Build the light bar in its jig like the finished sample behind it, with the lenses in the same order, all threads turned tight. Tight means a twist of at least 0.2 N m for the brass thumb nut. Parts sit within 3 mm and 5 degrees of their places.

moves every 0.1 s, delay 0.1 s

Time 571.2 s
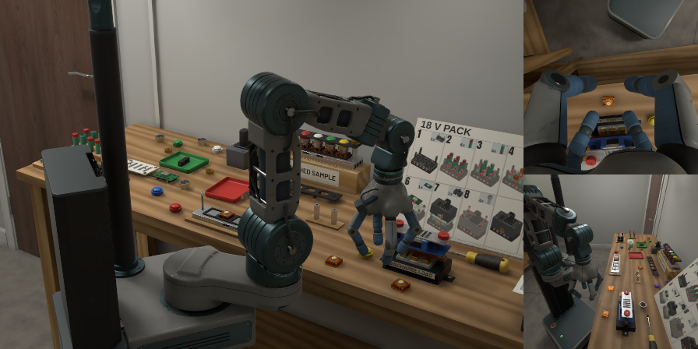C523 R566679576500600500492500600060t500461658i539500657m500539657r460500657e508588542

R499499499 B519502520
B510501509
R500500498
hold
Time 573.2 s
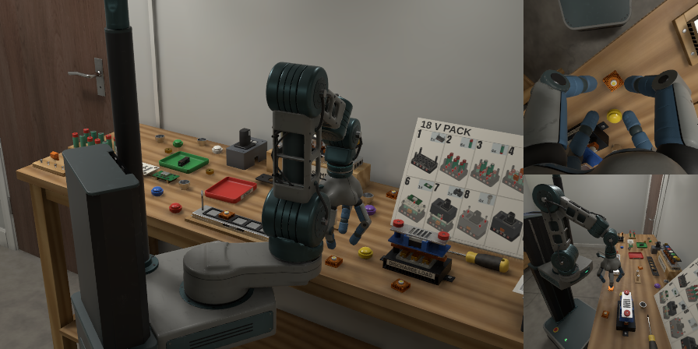C523 R544695614501600499544500590060t500461658i539500657m500539657r460500657e517588562

R499507500
hold
R501500499500500500500
hold
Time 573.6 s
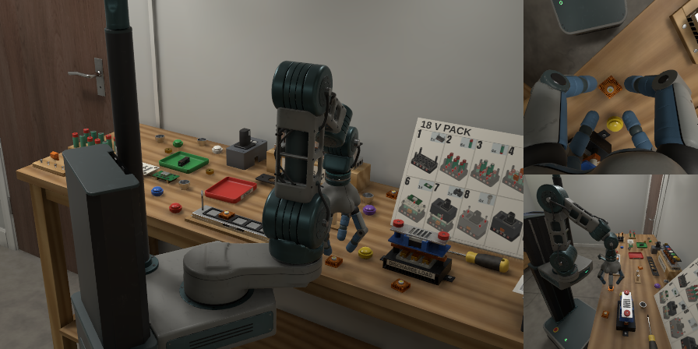C523 R543698615500600500549500587060t500461658i539500657m500539657r460500657e519588564

R500501500
R500504500500501500500
R500509500500502500500t500505500i496500500m500495500r504500500
R500514500500504500500e508502508
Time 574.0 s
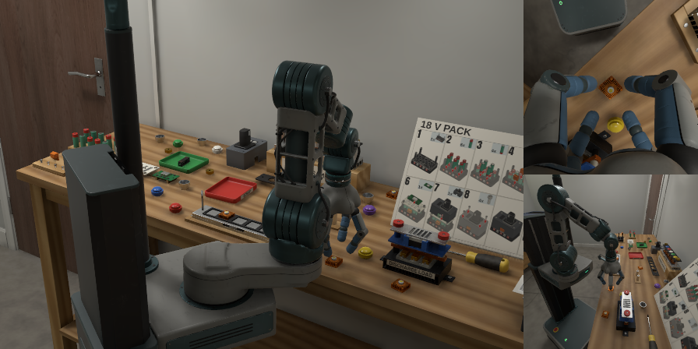C523 R543700615500600500550500586058t500461658i539500657m500539657r461500657e520588566

R500518500500505500500t500505500r504500500e510503509
R500517499500504500500t500503500i496500500m500496500r504500500e509504510
R500515500500503500500t500503499i497500499m500497499r503500499e507504508
R500511500t500506498i492500498m500492498r508500498
